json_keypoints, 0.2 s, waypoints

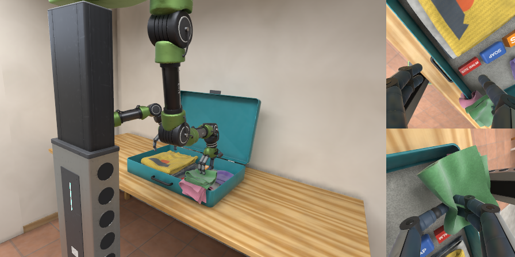R 429 -200 139, -47 1 -88, -86 21 46, 5, tips 0 -10 142, 12 12 145, -12 12 145. L 398 57 225, 0 0 -100, 73 -68 0, 99, tips 0 59 146, 12 -57 146, -12 -57 146. Base. Camera -536 -746 636, 81 54 -23, 56 -83 6
{"right": {"points": [485.4, -201.0, 245.3, 439.6, -202.9, 133.6, 418.1, -197.7, 145.1], "thumb": [0.0, -9.9, 142.1], "index": [11.5, 12.1, 144.9], "middle": [-11.5, 12.2, 144.9]}, "left": {"points": [398.0, 57.2, 344.5, 442.2, 16.7, 224.7, 354.5, 97.7, 224.4], "thumb": [0.0, 59.1, 145.6], "index": [11.5, -57.5, 146.4], "middle": [-11.5, -57.4, 146.4]}, "base": [0.0, 0.0, 0.000]}

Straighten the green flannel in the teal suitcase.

{"right": {"points": [506.7, -201.8, 232.6, 459.1, -203.2, 122.0, 441.9, -198.9, 131.2], "thumb": [0.0, 13.5, 129.0], "index": [11.5, -8.8, 134.9], "middle": [-11.5, -7.6, 135.7]}, "left": {"points": [397.9, 57.1, 344.5, 442.5, 16.4, 224.7, 354.3, 97.8, 224.3], "thumb": [0.0, 59.3, 145.6], "index": [11.5, -57.8, 146.3], "middle": [-11.5, -57.8, 146.4]}, "base": [0.1, 0.0, 0.000]}
